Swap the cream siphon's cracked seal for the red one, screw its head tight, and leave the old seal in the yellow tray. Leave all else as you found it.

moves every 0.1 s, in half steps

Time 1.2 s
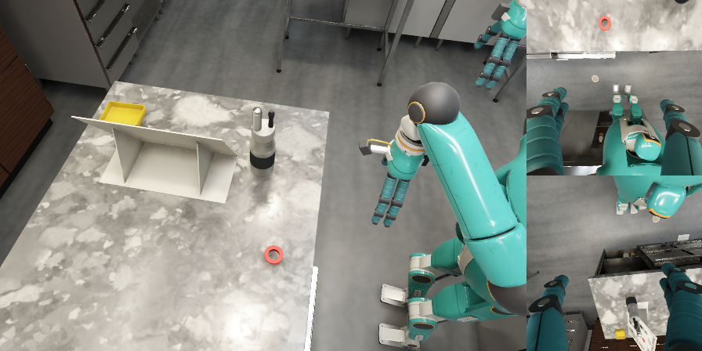C555 R632633430491600502476500403126t500425646i512574647m488574647e687614467 L566656354500600500523500597126t500575645i512426647m488426647e601630297

hold
L498492501
hold
hold
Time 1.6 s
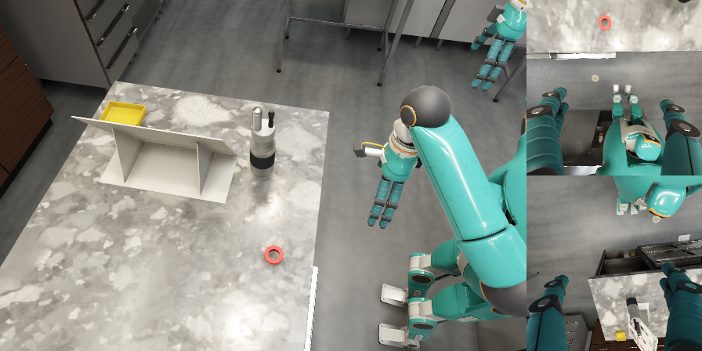C555 R631633430491600502476500403126t500425646i512574647m488574647e686615467 L565656354500600500523500597126t500575645i512426647m488426647e599632297

hold
hold
hold
hold
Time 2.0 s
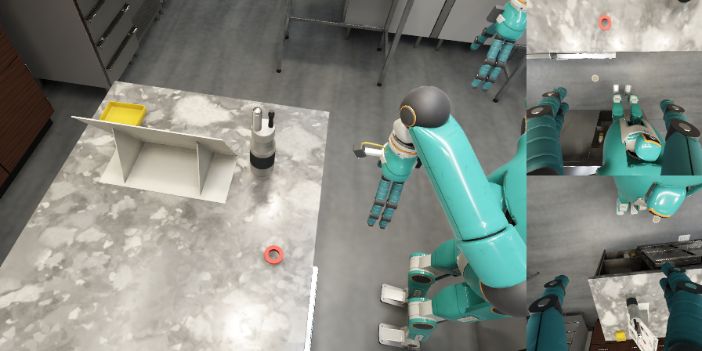C555 R630633431492600502476500403126t500425646i512574647m488574647e686615467 L564656354500600500523500597126t500575645i512426647m488426647e599632297

hold
hold
E503500
E521498
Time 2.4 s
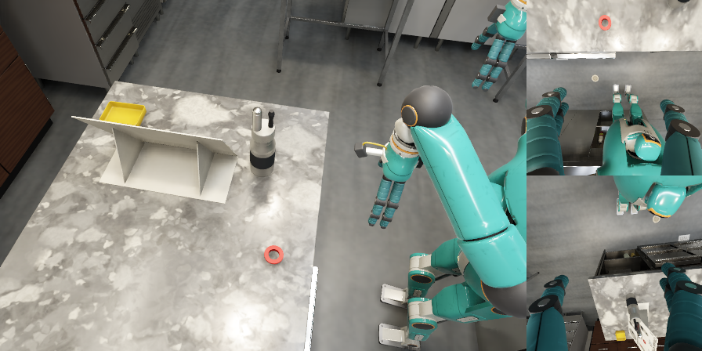C555 R631633431491600502476500403126t500425646i512574647m488574647e686615467 L565656354500600500523500597126t500575645i512426647m488426647e599632297

E551495
E584491
E606489
E611488
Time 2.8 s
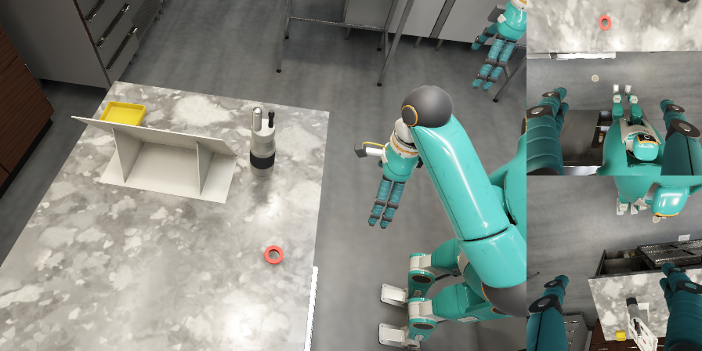C555 R631633431491600502476500403126t500425646i512574647m488574647e686615467 L565656354500600500523500597126t500575645i512426647m488426647e599632297

E597490
E567493
hold
hold
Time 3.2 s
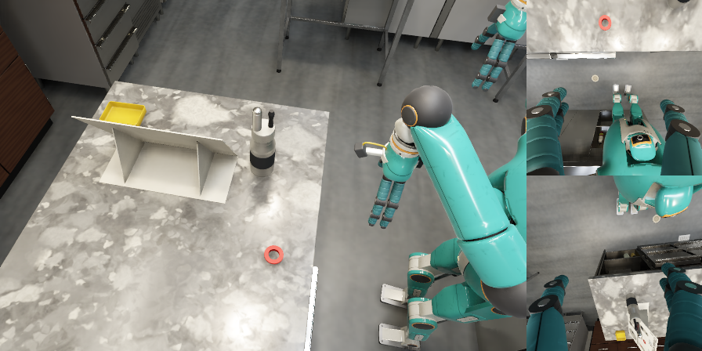C555 R631633431491600502476500403126t500425646i512574647m488574647e686615467 L565656354500600500523500597126t500575645i512426647m488426647e599632297

hold
hold
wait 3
B504498501
B512494502
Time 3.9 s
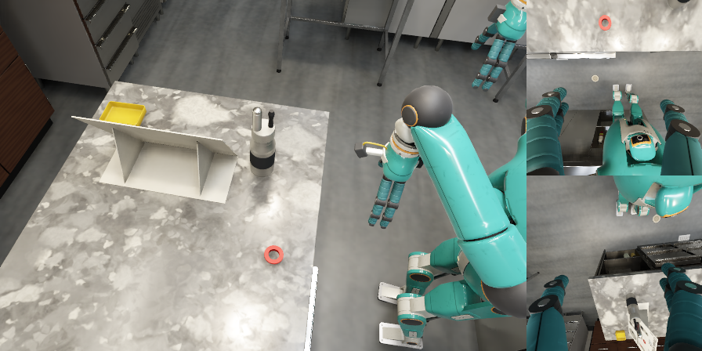C555 R631633430491600502476500403126t500425646i512574647m488574647e686615467 L565656354500600500523500597126t500575645i512426647m488426647e599632298

B522489504
B533483506
B542479507
B549476508
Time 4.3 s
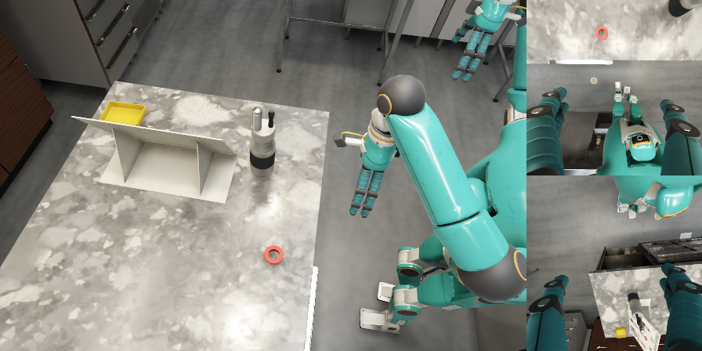C555 R618633439491600502478500403126t500425646i512574647m488574647e673615477 L554656362500600500521500598126t500575645i512426647m488426647e589632306

B553473509
B557471510
B558471510
B557472510
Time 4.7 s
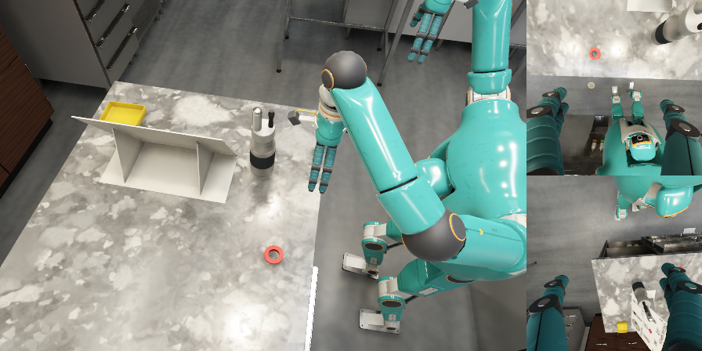C555 R595633455491600502480500402126t500425646i512574647m488574647e648615494 L533656376500600500519500598126t500575645i512426647m488426647e570632321

B554474509
B548476508
B541479507
B532484506
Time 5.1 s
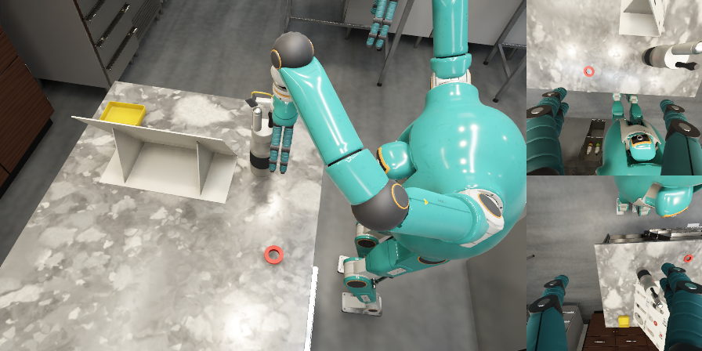C555 R573633469491600502483500401126t500425646i512574647m488574647e627615509 L513656388500600500516500599126t500575645i512426647m488426647e552632333

B523489504
B513493503
hold
hold
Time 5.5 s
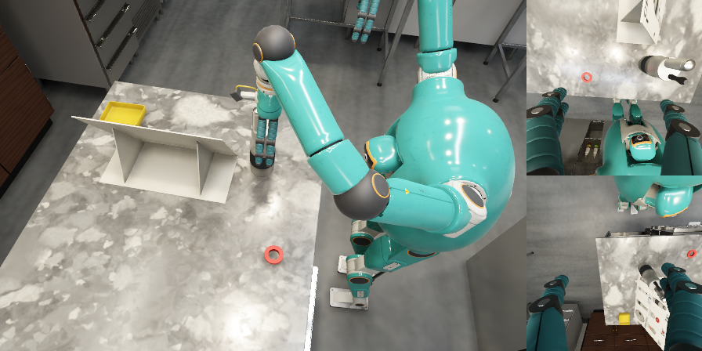C555 R567633472492600501484500401126t500425646i512574647m488574647e619615513 L507656391500600500515500599126t500575645i512426647m488426647e547632337

hold
hold
hold
hold
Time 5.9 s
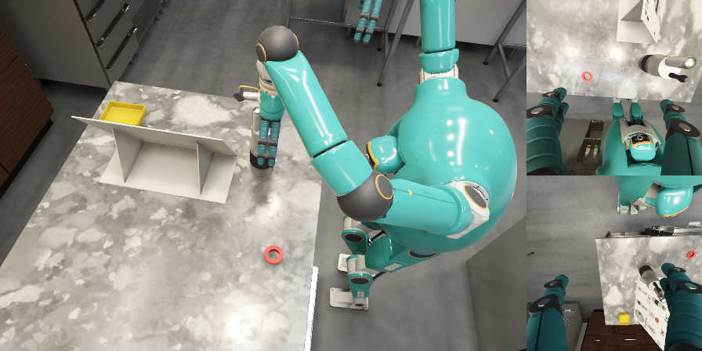C555 R567633472491600502484500401126t500425646i512574647m488574647e620615513 L508656391500600500515500599126t500575645i512426647m488426647e547632337

hold
hold
hold
hold
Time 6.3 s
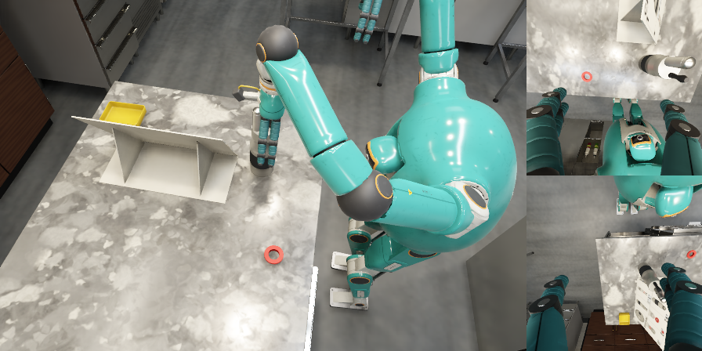C555 R568633472491600502484500401126t500425646i512574647m488574647e620615513 L508656391500600500515500599126t500575645i512426647m488426647e547632337

hold
hold
hold
R496512497493498507500t500504500i500496500m500496500 L504510503503504506500t500496500i500504500m500504500e507498481
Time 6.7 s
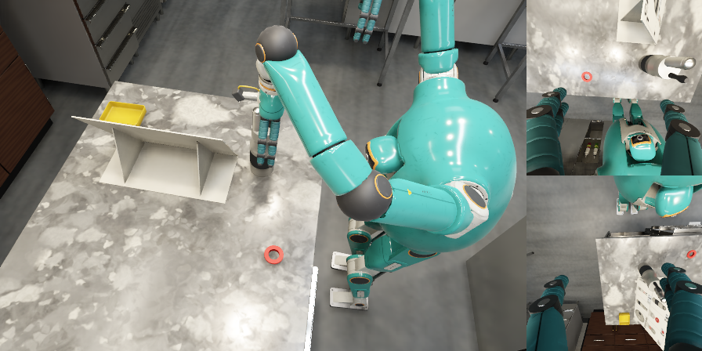C555 R567633472491600501484499401126t500425646i512574647m488574647e620615513 L508656391499600500515500599126t500575645i512426647m488426647e547632337

R491530495484496516500t500512500i500488500m500488500 L505526507510510513500t500495500i500505500m500505500e514498459
R483556494470494526500 L508552513517518524500t500495500i500505500m500505500e516516429
R477576491456492539500i500496500m500496500 L514570518525524536500t500496500i500504500m500504500e519534406
R471592490450490544500t500507502i500495501m500495501 L515592520531528540500t500498501i500502501m500502501e514560397
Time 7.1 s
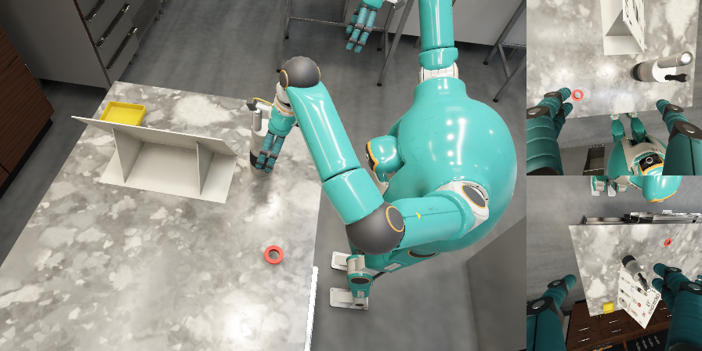C555 R562647470469592476492472404109t500437646i512563647m488563647e626625527 L510669394479596516531491595119t500569646i512432647m488432647e550635323

R469594488447488547500t500498500i500498500m500498500 L517594522532532545500t500488503i500510502m500510502
R468596486447488547500t500500499 L515596522532532545500t500499500i500502500m500502500
R468598484445488549500t500500499i500499499m500499499 L517596521534532545500t500489502i500509501m500509501
R470596484447488547500t500512501i500492501m500492501 L515594520532532545500t500504498i500496499m500496499
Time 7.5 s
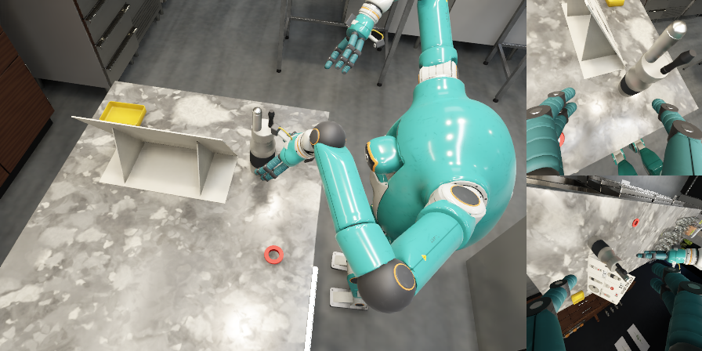C555 R555667466445559442516439422105t500438646i512560647m488560647e640650545 L512690400456578545557485581106t500562648i512439648m488439648e556649303

R472590484449488546500t500501500i500500499m500500499 L513590520531532542500
R477566489461492535500t500508501i500494501m500494501 L512570518526526534500t500506498
R483542494477496521500t500495499i500504499m500504499 L509550511519518523500i500498499m500498499
R485530494486498512500 L505538509514512518500
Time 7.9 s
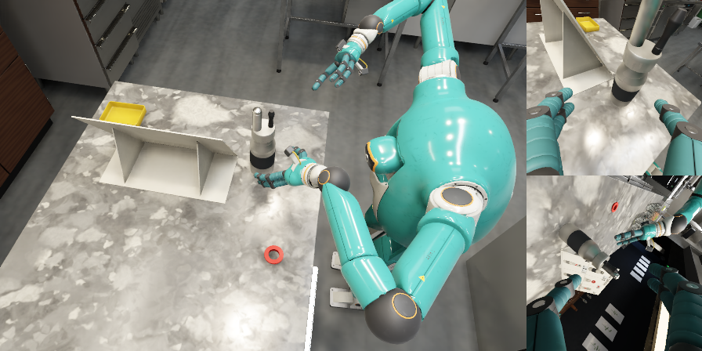C555 R550679463438530427535428440097t500442646i512557647m488557647e647663549 L515703404450558564573488567115t500567646i512434647m488434647e560661294

R485528494488498511500i500504499m500504499 L505538509512512518500
R484528496488498513500e485514506 L503538508512512516500
R482526496491498509500e477516507 L503538508514512516500
R481520491496498503500e469508506 L505540509514512518500
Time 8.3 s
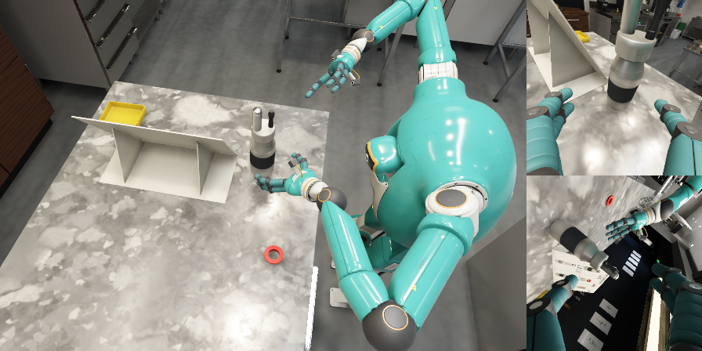C555 R547685461438520424541426447104t500439646i512560646m488560646e643665550 L516711406450545574580491559115t500567646i512434647m488434647e561671291

R481514491500498502500e467500502 L505540509513514520500
R481514491e467498502 L505540509514514518500
R481514489502498498500 L505536509512512516500e515584492
R488506486504498497500 L501522504509506511500e515566494
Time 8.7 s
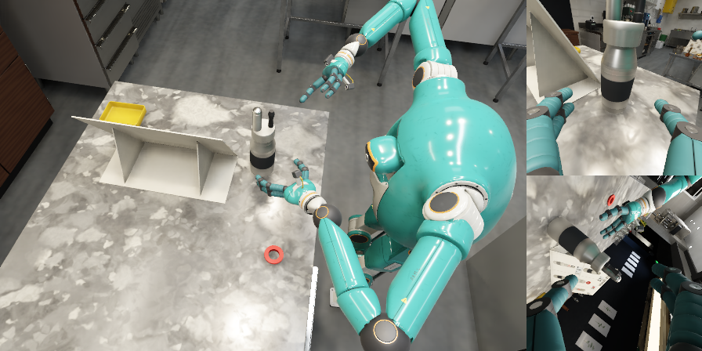C555 R543688459439521423542427447104t500439646i512560646m488560646e636665550 L517719408453532582586497551115t500567646i512434647m488434647e564687289

R489500490507498495500 L500514502503502506500e510540497
R493492495509500495500 L500504502501502504500e506522499
R492494497507500495500 L500504502502502502500
R493496495507500493500 L502508500502502502500
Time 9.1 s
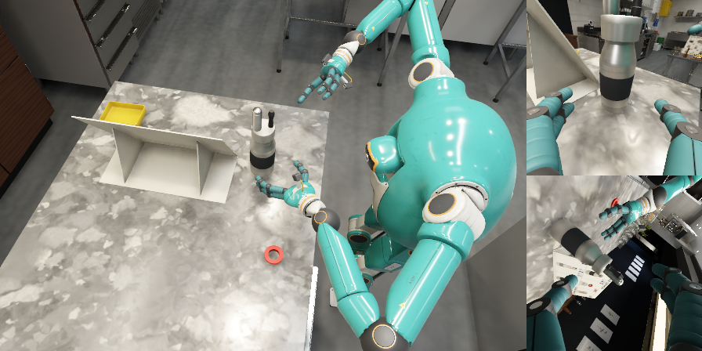C555 R541687457441527424540428443104t500439646i512560646m488560646e632659549 L517720408453529583587499550115t500567646i512434647m488434647e565693289

R491494495507500495500 L500504502503502504500
R493494495507500495500 L500506502
R493496493507500493500e482486496 L500508502502502502500
R491494493507500495500 L500506500502502502500
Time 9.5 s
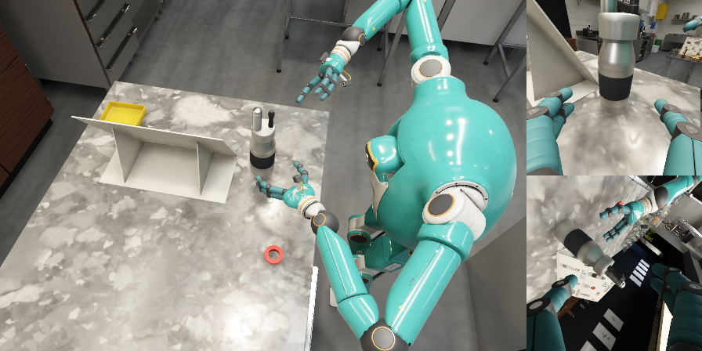C555 R539686456442534426536430439104t500439646i512560646m488560646e629657548 L517722409454527584588500548115t500567646i512434647m488434647e567697289

R487488488513498490500 L500504500502502502500
R476480481529498478500
R467470477540502469500
R457462472547504464500
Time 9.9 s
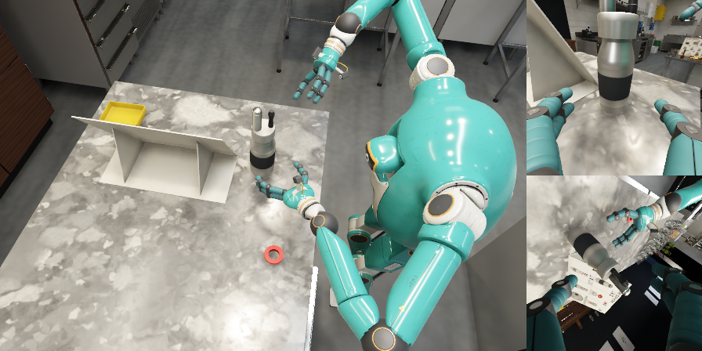C555 R533681452450559437525440424104t500439646i512560646m488560646e615654546 L517722409454526585588500548115t500567646i512434647m488434647e567698288

R454456468552502459500
R452454463556502455500e349430395
R453456461556502455500
R451462459552502459500
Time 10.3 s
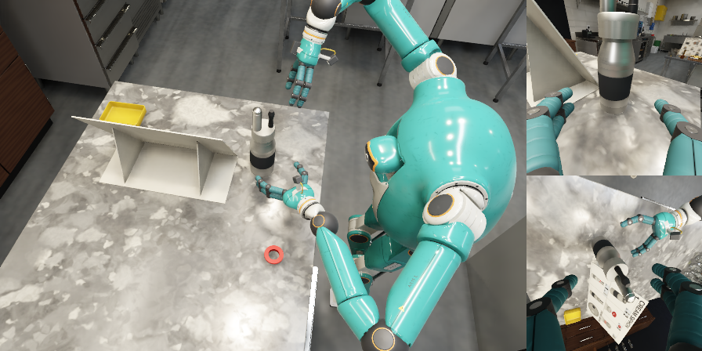C555 R523672445475592468508470405104t500439646i512560646m488560646e584640525 L517722409454526585588500548115t500567646i512434647m488434647e567698289

R447472459547500462500
R443484456540500469500
R436498451529500478500
R438508453520500485500
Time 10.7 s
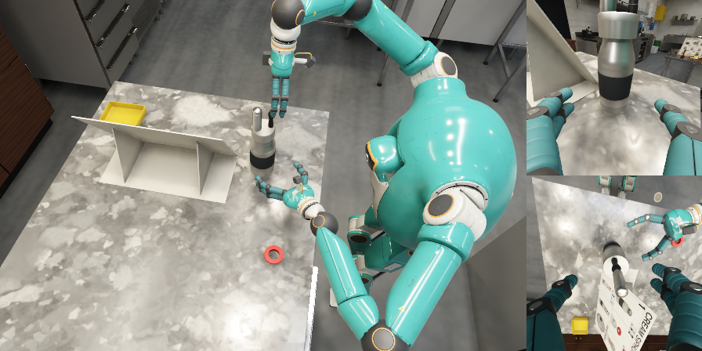C555 R511670435496600494504494400104t500439646i512560646m488560646e566633492 L517722409454526585588500548115t500567646i512434647m488434647e567698289

R450512465515500490500
R467508477509500495500
R485506490
hold
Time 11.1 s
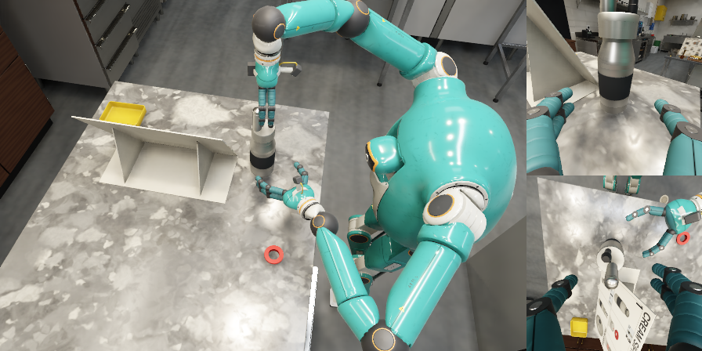C555 R505671431501600500504500400104t500439646i512560646m488560646e562635475 L517722409454526585588500548115t500567646i512434647m488434647e567698288

hold
hold
R498500500
hold
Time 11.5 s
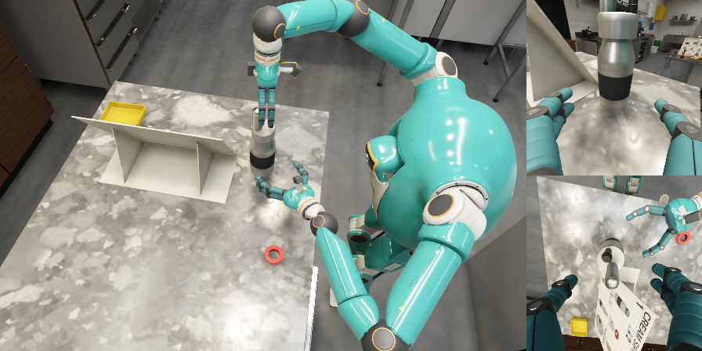C555 R505671431500600500504500400104t500439646i512560646m488560646e562635475 L517722409454526585588500548115t500567646i512434647m488434647e567698288

hold
R500516502t500503500i500498500m500498500 L494504513t500498500i500501500m500501500e494522511
R501534506t500506500i500494500m500494500 L486506526t500494500i500505500m500505500e485538524
R501554510 L476510545500498500500e472550541
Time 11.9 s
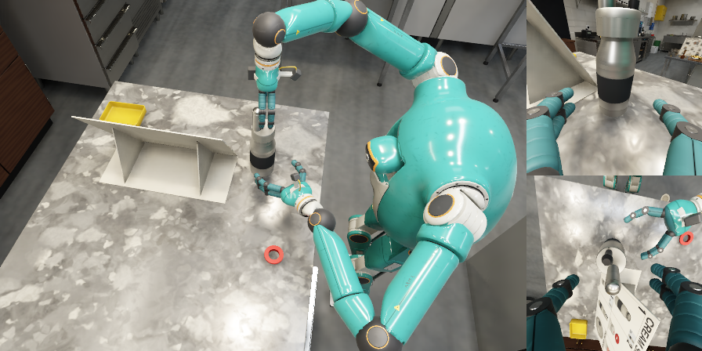C555 R505676432500600500504500400098t500442646i512557646m488557646e561636477 L515723413454526585588500548109t500563646i512437647m488437647e566702291

R500568512i500494500m500494500 L470514559i500504500m500504500e467558554
R501566508i500494500m500494500 L470514557i500504500m500504500e470558557
R499560504t500501500i500494500m500494500 L471514551t500499500i500504500m500504500e479556554
R500554500t500502500i500494500m500494500 L474512545t500498500i500504500m500504500e485548550
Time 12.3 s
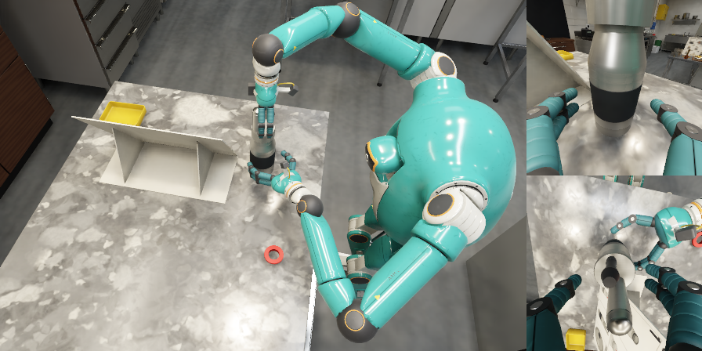C555 R505690433500600500504500400088t500445646i512550646m488550646e559642484 L509726425454526585588500548101t500560646i512442647m488442647e559714303

R500546500t500503500i500494500m500494500 L479510539t500497500i500505500m500505500e488540545
R500536500t500504500i500494500m500494500 L486510528t500497500i500505500m500505500e493530533
R500524500t500504500i500494500m500494500 L492506517t500497500i500505500m500505500e497522522
R500506498t500504500i500495500m500495500 L495500507t500497500i500505500m500505500e502514512
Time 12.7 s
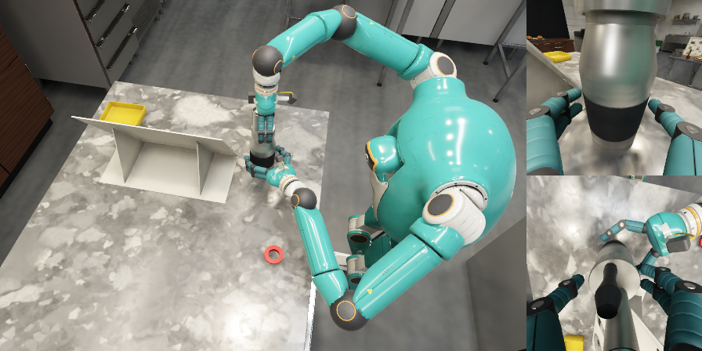C555 R505697433500600500504500400078t500449646i512544646m488544646e558645486 L506728430453526585588500548093t500557646i512447647m488447647e557721310

R500504500t500504500i500495500m500495500 Lt500497500i500505500m500505500e505512507
Rt500504500i500495500m500495500 L500500500t500497500i500505500m500505500
Rt500505500i500495500m500495500 Lt500496500i500505500m500505500
Rt500505500i500495500m500500501 Lt500496500i500505500m500505500
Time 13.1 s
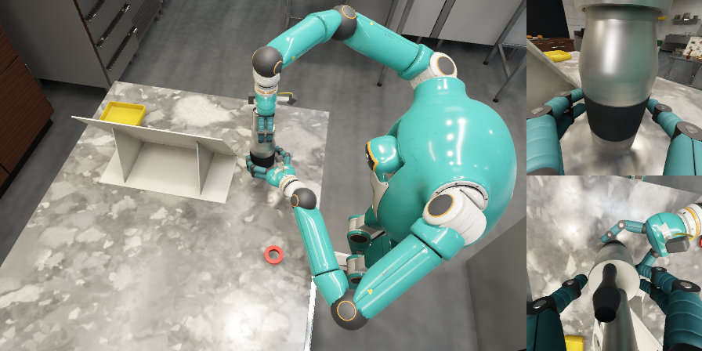C555 R505697433500600500504500400069t500454646i512539646m488540646e558645486 L506728430453526585588500548083t500553646i512453647m488453647e558722311

Rt500504500i500495500m500501500 Lt500496500i500505500m500505500
Rt500505500i500499500m500501500 Lt500496500i500505500m500505500
Rt500505500i500501500 Lt500496500i500505500m500505500
Rt500505500 Lt500496500i500505500m500505500
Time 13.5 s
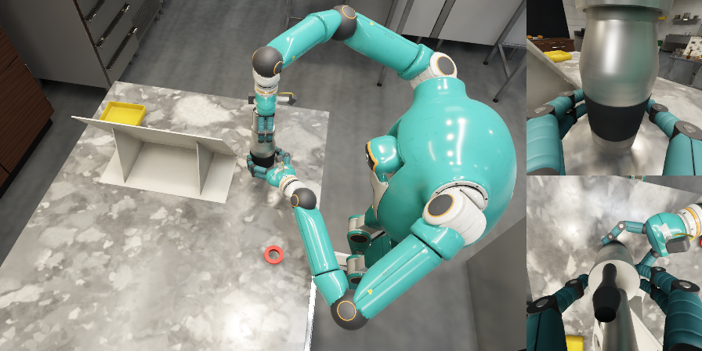C555 R505697433500600500504500400065t500458646i512539646m488541647e558645486 L506728430453526585588500548074t500549646i512457647m488457647e558722311

Rt500511499i500489499m500490499 Lt500496500i500499500m500500499
Rt500524495i500477496m500479497 Lt500494500i500504500m500504500
Rt500535490i500469493m500471494 Lt500480498i500515498m500515498
Lt500468494i500526496m500526496
Rt500536488i500470491m500471493 Lt500464492i500529494m500529494
Ri500470492 Lt500463491i500531494m500531494
R500498500502500500500 Lt500463491
Re503490494
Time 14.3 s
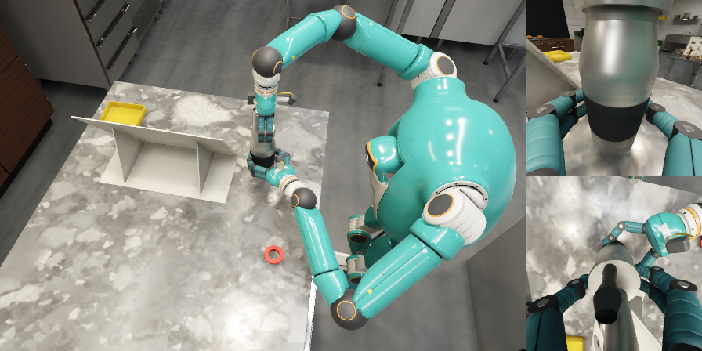C555 R505697433500600500504500400059t500461645i512536646m488538646e558645486 L506728431453526585588500548070t500546645i512459646m488459646e558722311

Re507482493
Re509478493
R500498500502496500500e507480491
R500498500502476500500e504490497
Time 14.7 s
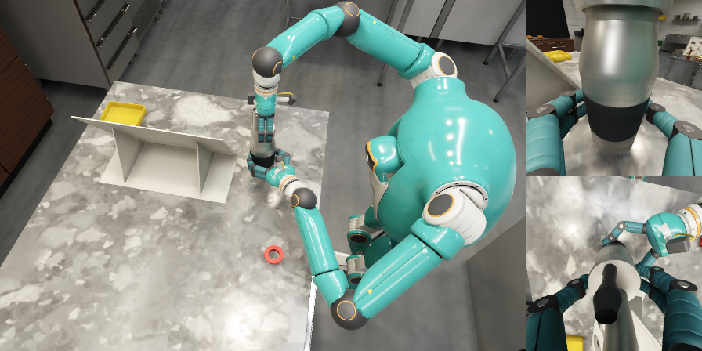C555 R505697433500600500505500400059t500461645i512536646m488538646e560642485 L506728431453526585588500548070t500546645i512459646m488459646e558723311

R502498500502452500500
R502498502502426500500
R500498502502404500500
R500498502502394500500
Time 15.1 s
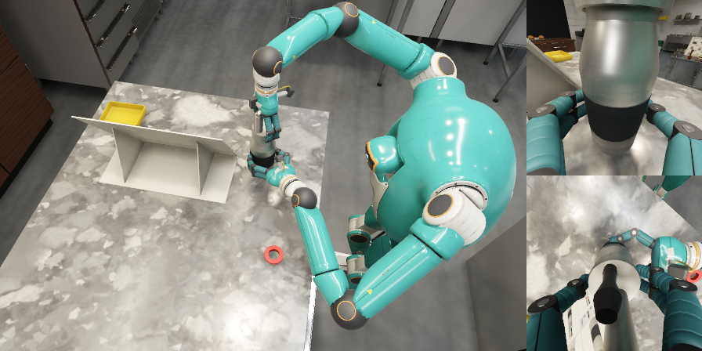C555 R505697433500600500553500415059t500461645i512536646m488538646e559643486 L506728431453526584587500549070t500546645i512459646m488459646e558723312

R500498500502394500500
R500498500502396500500
R500498500502396502500
R500498500502394502500
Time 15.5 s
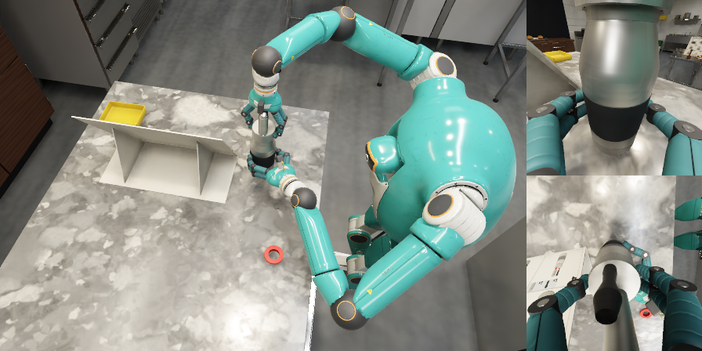C555 R505697434500600500598500478059t500461645i512536646m488538646e558647486 L506728431453526584588500548070t500546645i512459646m488459646e558723311

R500498502502396502500
R498498500502394502500
R498498500502396502500
R500498500502396502500
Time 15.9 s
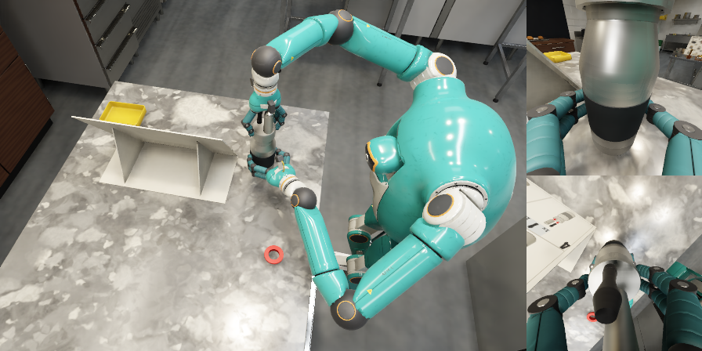C555 R505697434500600500585500553059t500461645i512536646m488538646e557649486 L506728431453526584588501548070t500546645i512459646m488459646e558723311

R500498500500394502500
R500498500500396500500e500502500
R500498498500396500500
R500498498500394502500
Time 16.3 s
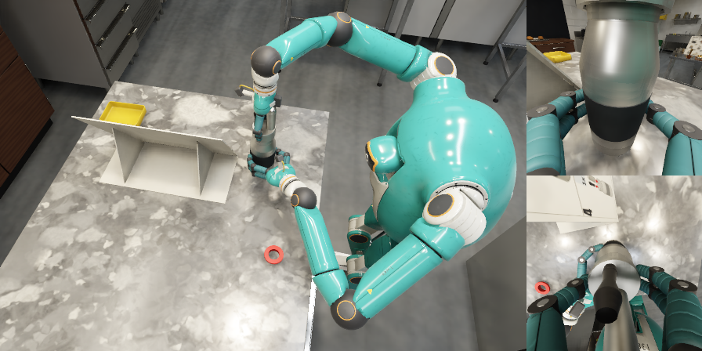C555 R505697434500600501521499598059t500460645i512536646m488538646e556650486 L506728431453526584588501548070t500546645i512459647m488459646e558723311

R500498500500396500500
R500498500500398500500
R500498498500396500500
R500496498500396500500
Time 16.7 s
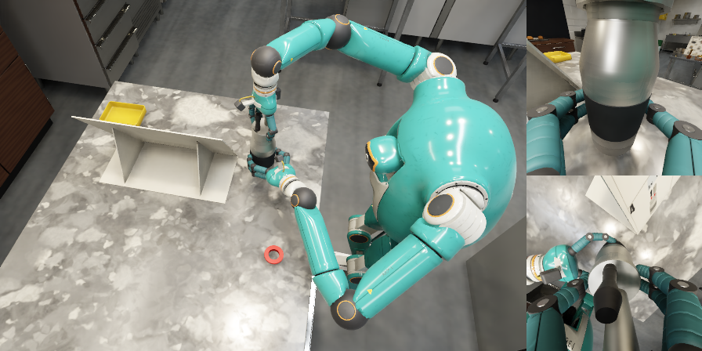C555 R505697433500600500446500584059t500461645i512536646m488538646e556653486 L506728431453526584588501548070t500546645i512459647m488459646e558723311

R500496498500396500500
R502496500500396500500
R502496500500396500500
R502496500500396500500
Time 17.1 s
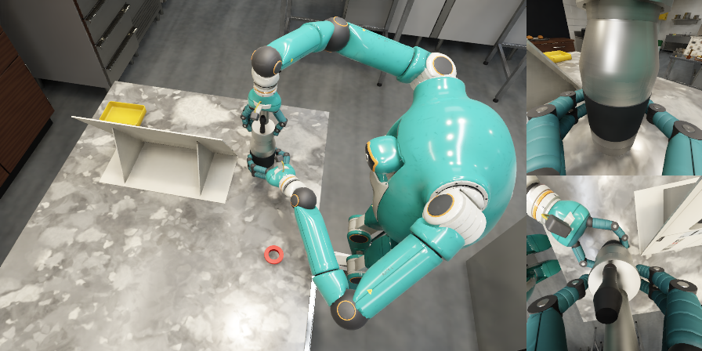C555 R505697433500600500402500522059t500461645i512536646m488538646e555654486 L506728431453526584588501548070t500546645i512459647m488459646e558723311

R502496498502396500500
R502496500502396500500
R502496500502404500500
R500496500500436500500
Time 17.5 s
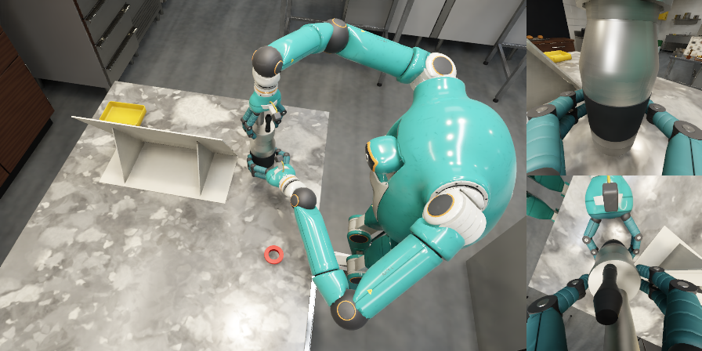C555 R505697433499600500414500448059t500461645i512536646m488538646e555656486 L506728431453526584588500548070t500546645i512459647m488459646e558722311

R500498500500464498500
R500498500500478498500
R504496497502480500500e493520493
R506496497502482502500e483566488
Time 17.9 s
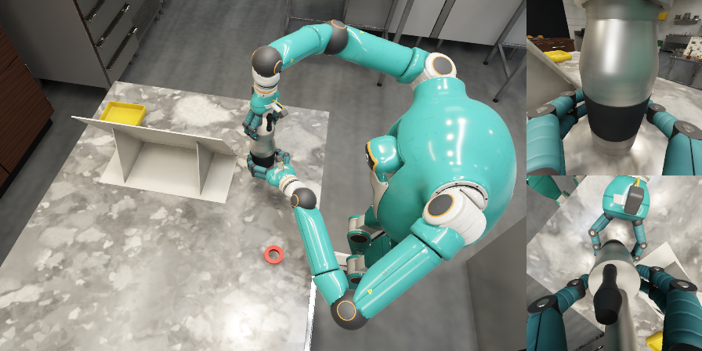C555 R505697433500600500428500431059t500461645i512536646m488538646e554658486 L506728431453526585588500548070t500546645i512459647m488459646e558722311

R504496503e486568486
Re493532491
R502496500500500500500
R502496500
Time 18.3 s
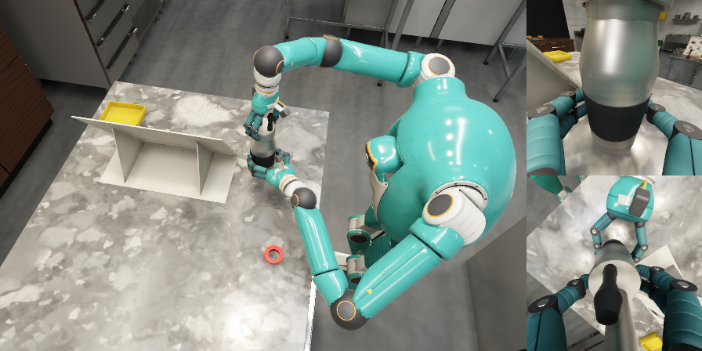C555 R505697433499600500431499428059t500461645i512536646m488538646e552667484 L506728431453526585588501548070t500546645i512459647m488459646e558723311

Rt500532491i500472492m500474494
Rt500515498i500487498m500488499
Rt500499500i500500501m500501500
Rt500498500i500502500m500502500
Rt500497500i500502500m500502500e502490500
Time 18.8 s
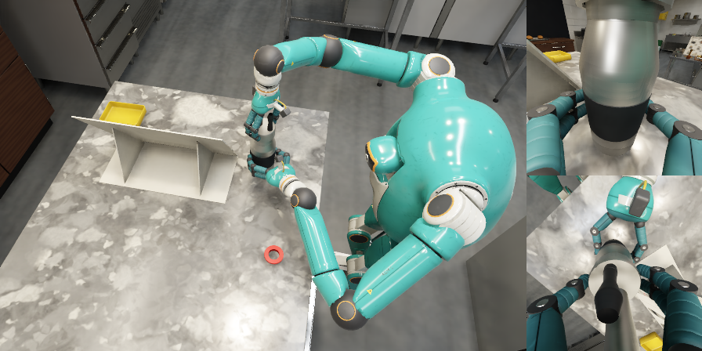C555 R505697433499600500431499428064t500459645i512539647m488541647e552667484 L506728431453526585588501548070t500546645i512459647m488459646e558723311

R500492500500508498500t500497500i500503500m500503500e504480503
R500488502500518500500t500493500i500508500m500506500e505472505
R500492502500530500500t500495500i500508499m500506500e507470507
R500494502498544500500i500507499m500504500e509466509
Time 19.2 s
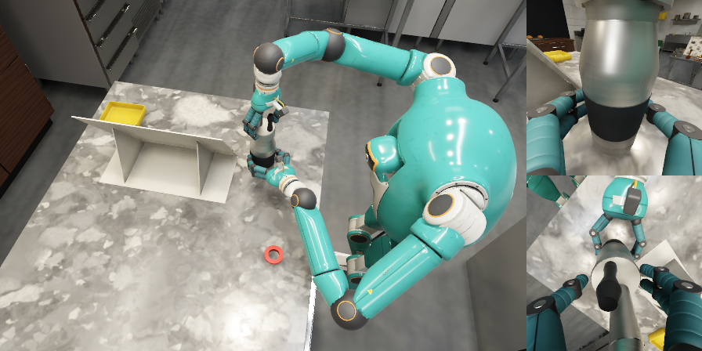C555 R505694434499600500422499437075t500453645i512545647m488546647e553661485 L506728430453526585588500548070t500546645i512459647m488459646e558722311

R500500500498568500500i500502500m500501500e511456510
R500500500498594500500e513450508
R502500500498606500500
R502500500498608500500i500499500
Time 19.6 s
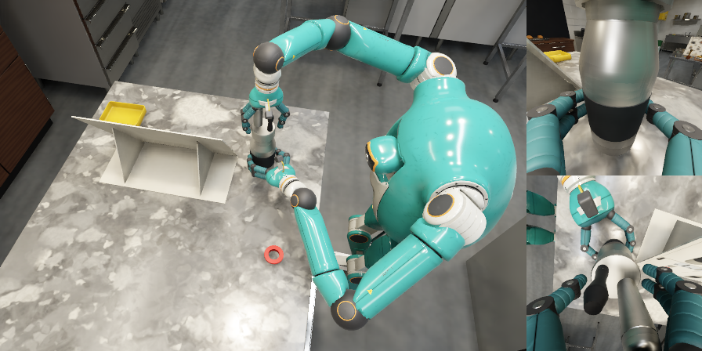C555 R505694434499600500400499497077t500452645i512547647m488547647e556653486 L506728430453526585588500548070t500546645i512459647m488459646e558722311

R500500500498610500500
R500498500498610500500m500499500
R500500500498610500500
R500500500498610500500
